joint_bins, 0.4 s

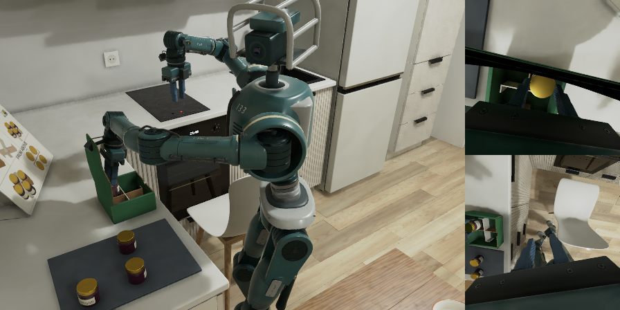R joints 121 69 -93 121 -66 107 -89, 339 -289 303, 1 0 -100, -59 -81 0, 30. L joints 89 -5 -98 55 -99 84 -87, 564 -41 106, 19 12 -97, 53 -85 0, 48. Torso joints 475. Base. Camera 179 1115 839, -3 -87 -49, -100 3 0

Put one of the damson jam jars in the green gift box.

128 128 128 128 128 128 128 70 116 125 120 123 121 116 130 88 128 128 128 128
